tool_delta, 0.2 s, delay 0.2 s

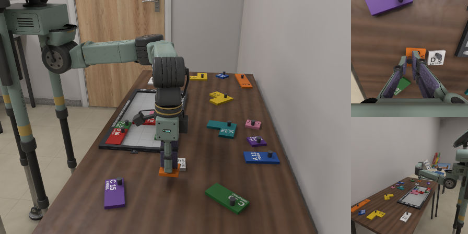R -15 450 635, 0 100 0, 7 0 100, 11. Base. Camera 517, 0 44 90, 100 -1 0

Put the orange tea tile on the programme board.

R518564484500500461489 B500500500
